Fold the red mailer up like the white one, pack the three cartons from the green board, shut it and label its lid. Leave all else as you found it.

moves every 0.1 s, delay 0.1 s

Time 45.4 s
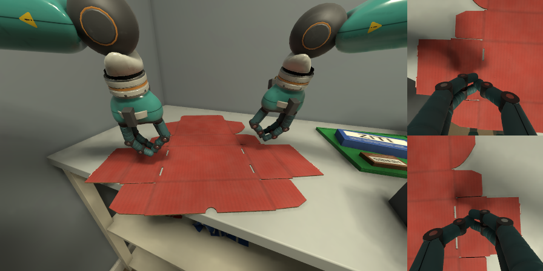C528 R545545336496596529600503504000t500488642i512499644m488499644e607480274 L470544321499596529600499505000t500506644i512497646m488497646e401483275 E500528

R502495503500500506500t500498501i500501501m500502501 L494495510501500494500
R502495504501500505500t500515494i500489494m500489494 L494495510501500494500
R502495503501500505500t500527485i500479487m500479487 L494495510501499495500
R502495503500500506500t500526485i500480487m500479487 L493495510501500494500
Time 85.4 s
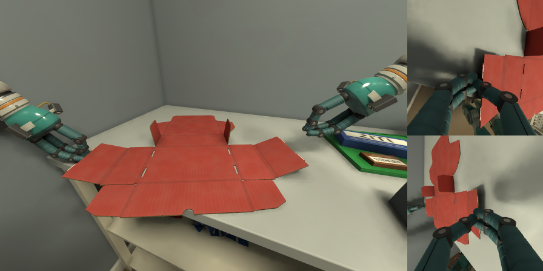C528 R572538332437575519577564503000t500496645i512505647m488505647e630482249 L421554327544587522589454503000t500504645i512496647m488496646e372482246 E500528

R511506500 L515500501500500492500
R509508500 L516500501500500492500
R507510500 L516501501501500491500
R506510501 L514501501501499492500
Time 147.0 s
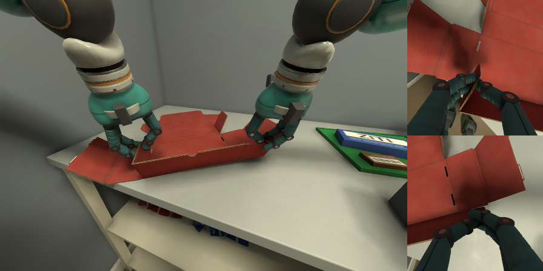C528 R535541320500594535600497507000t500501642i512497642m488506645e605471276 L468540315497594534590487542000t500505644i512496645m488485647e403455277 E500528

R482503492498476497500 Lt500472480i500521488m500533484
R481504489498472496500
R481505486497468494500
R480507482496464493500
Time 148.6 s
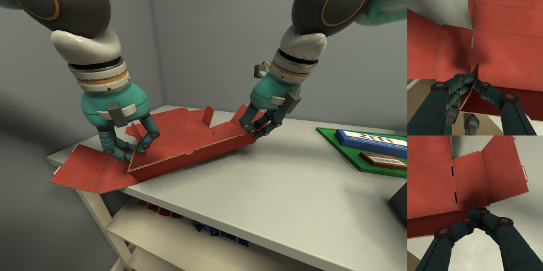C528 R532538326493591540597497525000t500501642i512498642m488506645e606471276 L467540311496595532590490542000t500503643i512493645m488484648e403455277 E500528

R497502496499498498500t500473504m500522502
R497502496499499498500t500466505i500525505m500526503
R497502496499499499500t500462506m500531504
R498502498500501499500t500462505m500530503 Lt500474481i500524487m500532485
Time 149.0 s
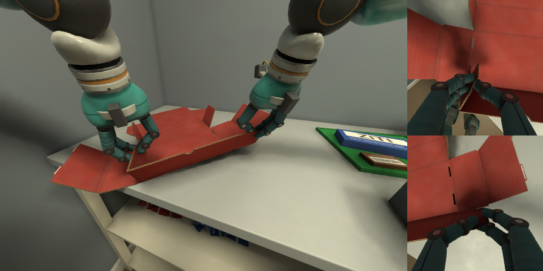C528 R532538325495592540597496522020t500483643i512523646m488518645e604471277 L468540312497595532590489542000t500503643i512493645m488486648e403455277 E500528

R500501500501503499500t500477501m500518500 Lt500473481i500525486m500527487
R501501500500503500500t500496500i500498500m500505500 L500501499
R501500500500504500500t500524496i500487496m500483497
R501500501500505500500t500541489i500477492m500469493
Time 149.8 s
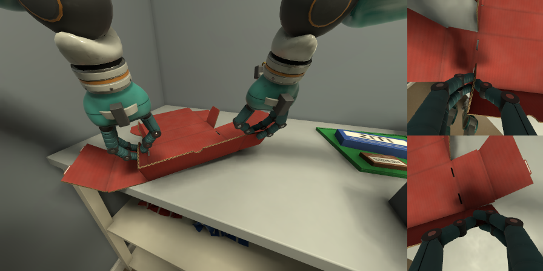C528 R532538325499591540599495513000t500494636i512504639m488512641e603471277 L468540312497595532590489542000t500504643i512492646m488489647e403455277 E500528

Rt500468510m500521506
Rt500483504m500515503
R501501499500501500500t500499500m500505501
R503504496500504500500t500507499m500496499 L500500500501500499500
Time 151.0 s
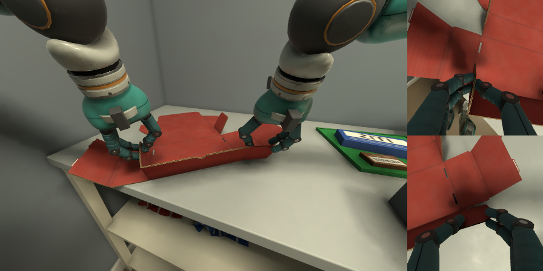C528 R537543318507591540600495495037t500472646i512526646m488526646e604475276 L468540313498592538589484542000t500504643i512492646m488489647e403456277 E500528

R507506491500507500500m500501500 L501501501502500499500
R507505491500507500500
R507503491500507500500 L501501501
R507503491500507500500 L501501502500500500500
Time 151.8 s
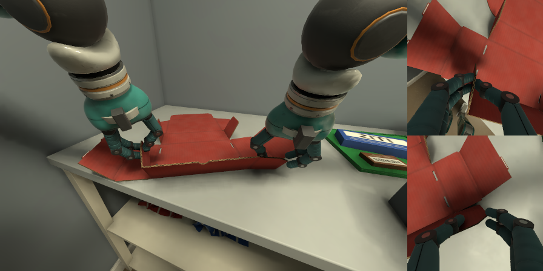C528 R543546310516591538596495472037t500472646i512526646m488526646e607478274 L469540313498592540589483542000t500504643i512492646m488489647e403456277 E500528

R506502492499506500500
R503501496 L500501501
R501501499 Lt500472479i500528483m500523489
hold
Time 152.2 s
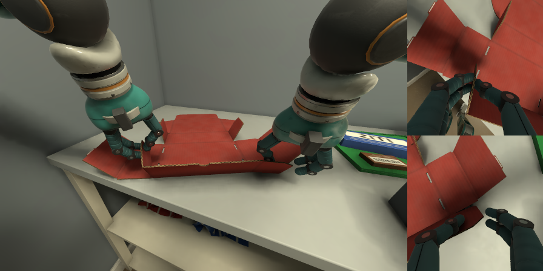C528 R545547307518592536594495465037t500472646i512526646m488526646e608479274 L469540314498592540589483542000t500504643i512492646m488488647e403456277 E500528

hold
R499495498t500505500i500496500m500495500 Lt500482489i500518492m500514495
R497489496 Lt500497498i500503499m500503499
R497486495t500505500 Lt500501500i500499500m500499500
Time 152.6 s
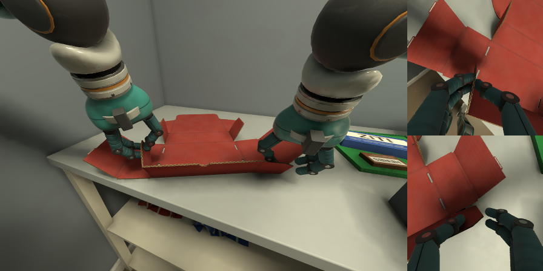C528 R545545306518592536594495465031t500475646i512524646m488524646e607478274 L469540314498592540589483542000t500505643i512492646m488488648e403456277 E500528

R497486495t500505500i500496500m500495500 Lt500502500i500498500m500498500
R497486495t500505500i500496500m500495500 Lt500503500i500497500m500497500
R498488495t500505500 Lt500507500i500494499m500494499
R501494494502497505500t500505500i500496500m500495500e513493491 L500497499t500514501i500489500m500492499
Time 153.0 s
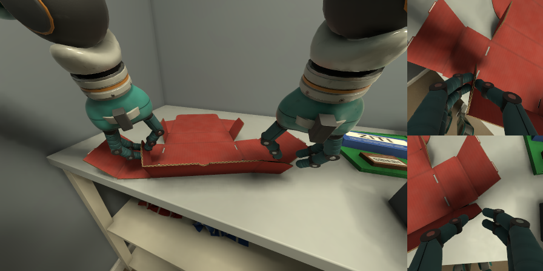C528 R544539304518592536594495465021t500481645i512520646m488518646e607475274 L469540314499591540589483542005t500509644i512488646m488485648e403457277 E500528

R504499493503493511500t500505500i500496500m500495500 L501493498i500492500m500495499
R507502492504491514500t500505500m500495500 L501489498t500508502
R507505493504490515500t500505500i500496500m500495500 L501490497t500503501
R507505493504490516500t500505500i500496500m500495500 L500489498
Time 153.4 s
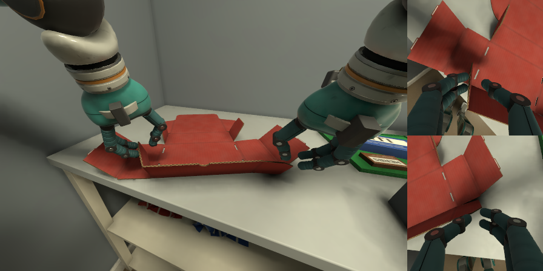C528 R546540301496591542596515477011t500487645i512516646m488513647e621474263 L469537313499591541589483542023t500520645i512481646m488480647e402455276 E500528

R507505493504490516500t500505500m500495500 L500490498
R507505493504490515500t500505500i500496500m500495500 L500490497
R506505493504490515500t500505500i500496500m500495500 L500490497
R505506493504490516500i500496500m500495500 L501490499500501500500
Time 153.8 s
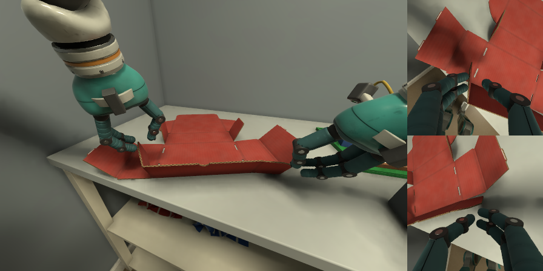C528 R548542298469584544592538492000t500493646i512512646m488508647e633471246 L469532312499591541589483542023t500521645i512480646m488480647e402452275 E500528

R505507493504490515500i500496500 L504491500500502499500
R502509495503491513500i500496500 L510491504499506499500e504492500
R498509498503493511500i500496501 L516491509497510498500
R496508500i500496501 L522493514496514497500
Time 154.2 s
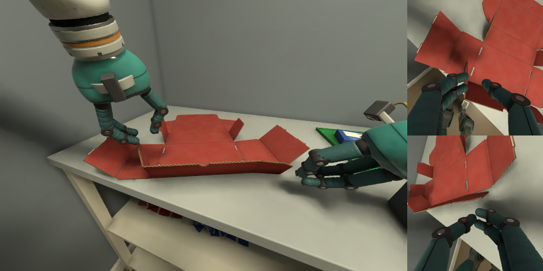C528 R548545297448574543583556506000t500494646i512507646m488505647e637471236 L473528313504592539592482534023t500521645i512480646m488480647e403449275 E500528

R495506501500499502500t500508496i500495498m500493497 L526496515496517497500
R495504502t500516492i500490494m500487494 L528496516496518497500
R496503501t500521487i500486491m500483491 L526496516496517497500
R498502500t500520488i500486492m500484491 L516497510498511498500
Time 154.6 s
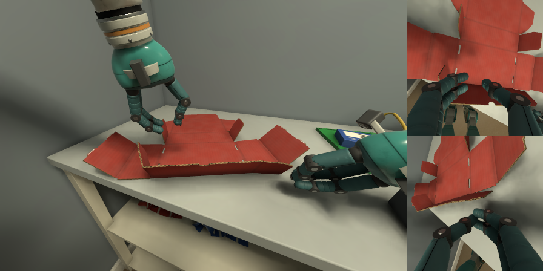C528 R546548297446573543582557507000t500498644i512504645m488503646e637473238 L485527320516594530597480511023t500521645i512480646m488480647e408451278 E500528

R499501500t500514492i500491495m500488494
Rt500508495i500495497m500492496 L500500500
Rt500502499i500499500m500497499
Rt500498500i500503501m500501500
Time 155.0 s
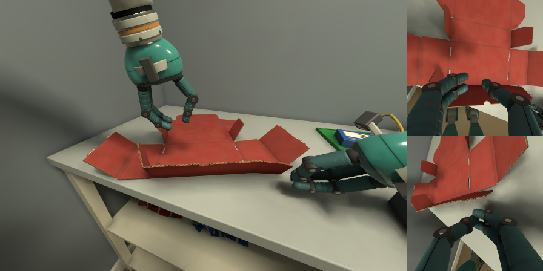C528 R546548297446573543582557507000t500498644i512504645m488503646e637474238 L487526321518594529597479508023t500521645i512480646m488480647e409451279 E500528

L500500500
R500501500 L509501505499500498500t500495500i500504500m500505500
R500502501 L525504514498500495500
R500503502 L537506520498501493500i500504500m500505500e526512513
R500504503 L541506523498501492500t500495500i500504500m500505500e529513513
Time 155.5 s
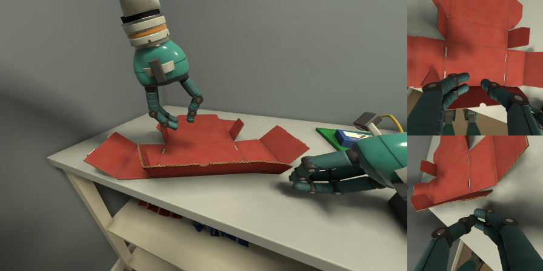C528 R546548297446573543582557507000t500496644i512506646m488504646e637474238 L494527324523594527596474508016t500517645i512483646m488483647e415455282 E500528

R500504502i500499500 L540505523498501491500t500495500i500504500m500505500
R500503502 L539506522498501491500i500504500m500505500
R500503502 L539506522499501492500t500495500i500505500m500505500
R500503502 L540507522499501492500t500495500i500505500m500506500
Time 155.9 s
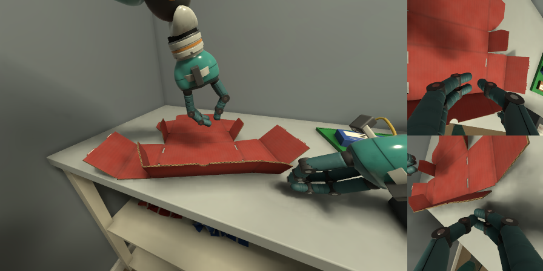C528 R546550298446573543582557507000t500496644i512506646m488504646e636475239 L511530334535591523593463508006t500512645i512487646m488488647e428462287 E500528

R500504502 L538512521499501492500i500505500m500506500
R500503502i500499500 L535520518499501493500t500496500i500505500m500505500
R500504502 L532527516499501494500t500497500i500505500
R500504502 L528532514499500495500t500496498i500503499m500504498
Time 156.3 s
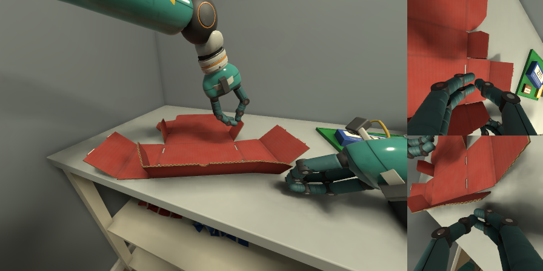C528 R546551299446573543582557507000t500496644i512506646m488504646e636476239 L528536343545587520588453507000t500507645i512493647m488494647e444474288 E500528

L520528510500500497500t500486493i500510495m500512494
L509514505t500475485i500519490m500521489
Lt500473482i500521488m500522487
Lt500481488i500515492m500517491
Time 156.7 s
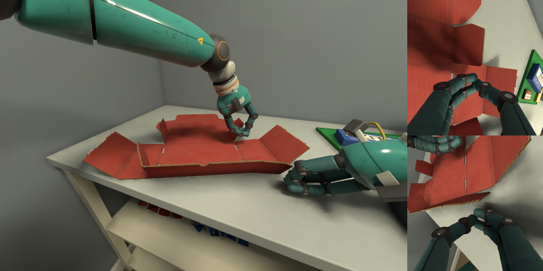C528 R546552299446573543582557507000t500496644i512505646m488504646e636477240 L535545346548586519586450507000t500501643i512497645m488498645e451480287 E500528

Lt500489494i500508496m500510495
Lt500496497i500504498m500505498
Lt500502500i500499500m500500501
Lt500503501i500498501m500499501
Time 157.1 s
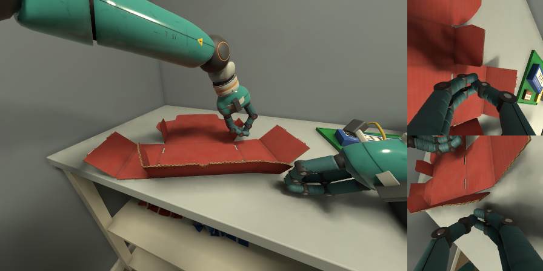C528 R546552299446573543582557507000t500496644i512505646m488504646e636477240 L535545346548586519586450507000t500502643i512497645m488498646e451480287 E500528

R499501501 L500504500t500502500i500498501m500499500
R499502502 L500512499
R499502503 L499517499500501499500m500499500
R499502503500501500500 L499517499
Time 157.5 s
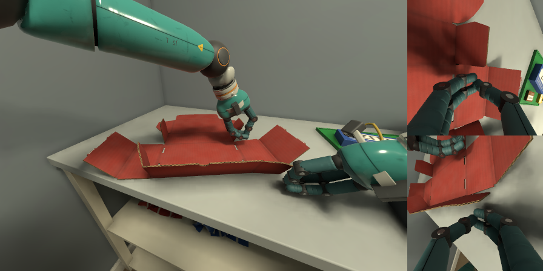C528 R546553300446573543582557507000t500496644i512505646m488504646e635478240 L535550346548585519586450506000t500504643i512496646m488497646e452483286 E500528

R498502503 L499514499500501500500
R498503503 L500511500
R499502503 L500508500t500501500
R499502502500501500500 L500507500
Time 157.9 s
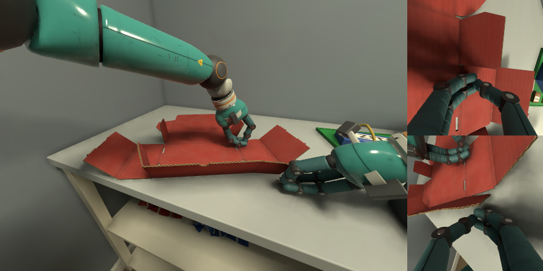C528 R545554301447573543582557506000t500496644i512505646m488504646e635479241 L534555346549585519586450506000t500504643i512495646m488497646e453486286 E500528

R499502502 L500505500m500499500
R499501501 L500503500
hold
hold
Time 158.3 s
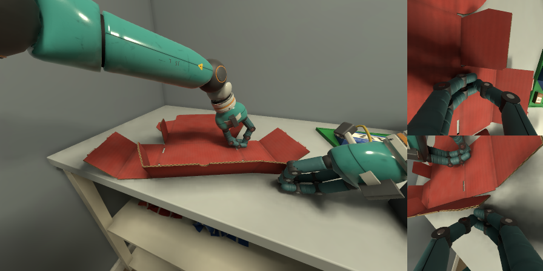C528 R545554302447573544582557505000t500496644i512505646m488504646e635480242 L534556346549585519586450506000t500505643i512495646m488498645e453487285 E500528

Rm500499500 Li500501500m500497501
R501498503e499495503 Lt500501500
R501497507e498493505
R502496508
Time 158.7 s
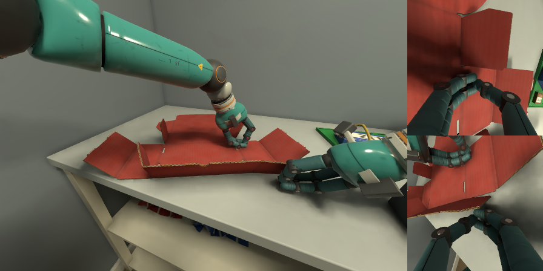C528 R545554303447573544582557505000t500496644i512505646m488504646e634480242 L534556346549585519586450506000t500505643i512496646m488498645e453487285 E500528

R502496508
R502497507
R502497508
R502496509
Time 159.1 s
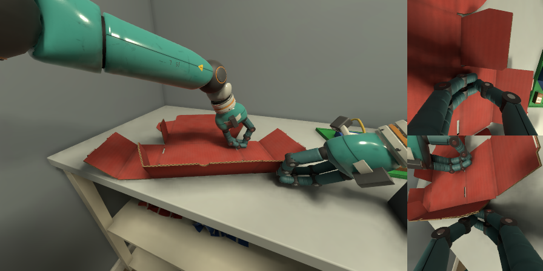C528 R546552306447573543582557505000t500496644i512505646m488504646e633477244 L534556346549585519586450506000t500505643i512496646m488498645e454487285 E500528

R502496509
R501497508 Lt500501500m500496502
R500497508
R499496508
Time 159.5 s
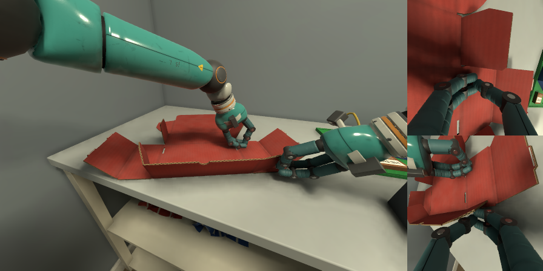C528 R546551310447573544582557505000t500496644i512505646m488504646e633476246 L534556346549585519586450506000t500506643i512496646m488498645e454487285 E500528

R499496507
R499498505
Rm500498500
hold
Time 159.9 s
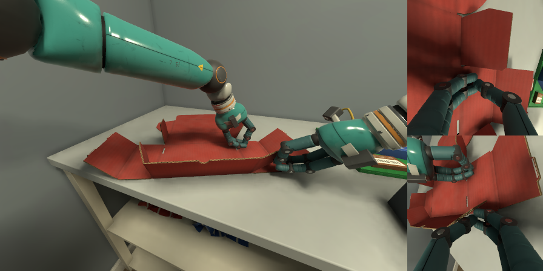C528 R545550312447573543582557505000t500496644i512505646m488504646e632475247 L534556346549585519586450506000t500506643i512496646m488498645e454487285 E500528

hold
R498498506 L500502500
R495496513m500499499 L500503500
R492495515
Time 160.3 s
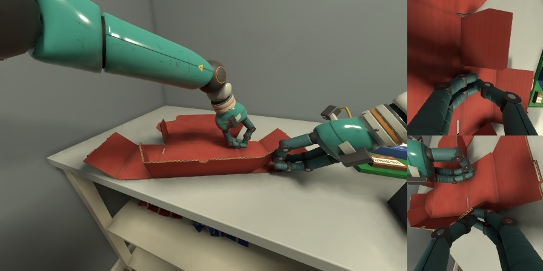C528 R544549315447573544582557505000t500496644i512505646m488503647e631475249 L534556346549585519586450506000t500506643i512496646m488499645e454488285 E500528

R490496513500499500500 L501503500
R487496512t500503499i500498499m500498499 L501503500t500501500
R486496511t500504498i500497498m500496498
R485497508t500505498i500496498 Lm500495502
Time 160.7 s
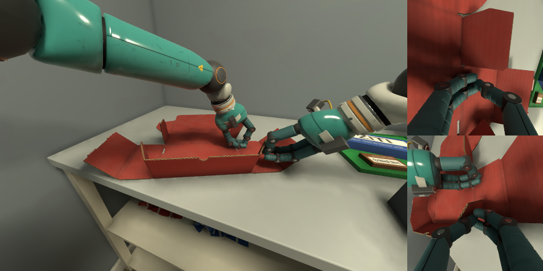C528 R540548319446573543582557506000t500497644i512505646m488503646e628475253 L534556346549585519586450506000t500506643i512496646m488499644e454488285 E500528

R484498506t500506498m500495498e491505512
R483500505i500496498m500494497e491505512
R483500504t500507497i500495498m500493497
R483501502t500504498i500497499m500495498
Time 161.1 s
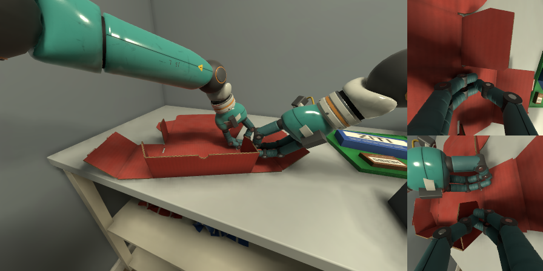C528 R532547322446573543582557506000t500498644i512505645m488503646e624478259 L534556346549585518586450506000t500507643i512496646m488499644e454487285 E500528

R483502501t500499500i500501500m500499499
R483504499m500499500
R484504497
R486505495t500509495i500492497m500492496 Lm500494503
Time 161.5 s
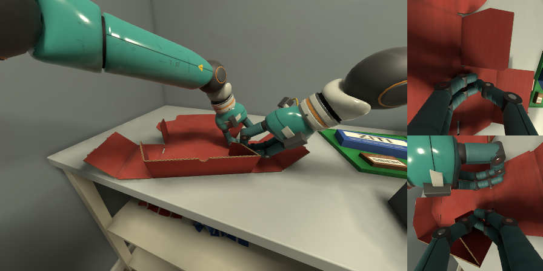C528 R525548321447573543582557506000t500497644i512506646m488504647e620483262 L534556346549585519586450506000t500507643i512496646m488499644e454487285 E500528

R488504495t500512494i500490496m500489495
R490505495t500513493m500488494
R491505495t500513493i500491495m500488494
R493505494t500513493i500490495m500488494
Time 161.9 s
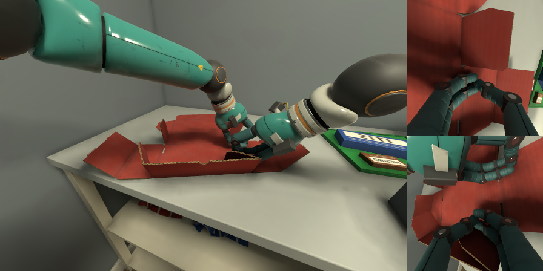C528 R520550319447573543582557506000t500499643i512504645m488503646e618487263 L534556346549585519586450506000t500507643i512496646m488499644e454487285 E500528

R494504494t500513493m500487494
R496502496t500511494i500492496m500489495 Lt500501501
Rt500504498i500497499m500494498
Rt500498501i500502501m500499500 Lt500501500
